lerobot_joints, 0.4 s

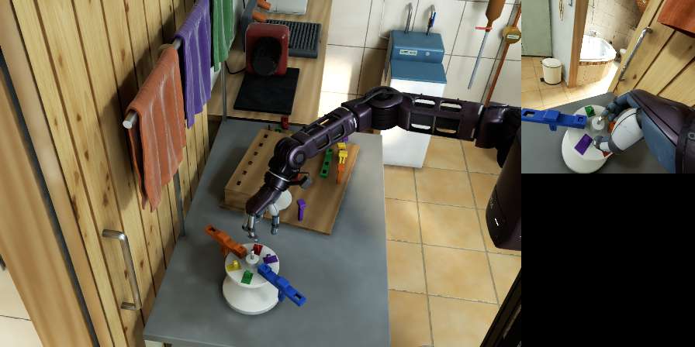R joints 86 21 -99 65 105 -40 9, 616 25 186, -18 27 -94, 83 56 0, 33, tips 13 16 104, 20 62 105, 5 62 106, -9 34 55, -19 34 49. Torso joints 750. Base. Camera 507 869 1093, 11 -75 -65, -99 -16 2
{"j1.pos": 86.4, "j2.pos": 20.6, "j3.pos": -98.7, "j4.pos": 64.6, "j5.pos": 104.7, "j6.pos": -39.8, "j7.pos": 9.3, "grip.pos": 41, "thumb_x.pos": 12.8, "thumb_y.pos": 16.2, "thumb_z.pos": 104.4, "index_x.pos": 19.8, "index_y.pos": 62.2, "index_z.pos": 105.5, "middle_x.pos": 5.3, "middle_y.pos": 61.9, "middle_z.pos": 105.7, "ring_x.pos": -8.5, "ring_y.pos": 34.0, "ring_z.pos": 55.4, "little_x.pos": -18.6, "little_y.pos": 33.7, "little_z.pos": 49.1, "t1.pos": 749.7, "forward.pos": 0.0, "left.pos": 0.0, "turn_left.pos": 0.0}

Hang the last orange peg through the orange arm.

{"j1.pos": 87.4, "j2.pos": 23.1, "j3.pos": -100.7, "j4.pos": 68.8, "j5.pos": 101.9, "j6.pos": -38.1, "j7.pos": 13.3, "grip.pos": 42, "thumb_x.pos": 12.9, "thumb_y.pos": 15.9, "thumb_z.pos": 104.4, "index_x.pos": 19.9, "index_y.pos": 61.7, "index_z.pos": 105.5, "middle_x.pos": 5.3, "middle_y.pos": 61.5, "middle_z.pos": 105.6, "ring_x.pos": -8.5, "ring_y.pos": 34.0, "ring_z.pos": 55.5, "little_x.pos": -18.4, "little_y.pos": 33.7, "little_z.pos": 49.1, "t1.pos": 749.8, "forward.pos": 0.0, "left.pos": 0.0, "turn_left.pos": 0.0}
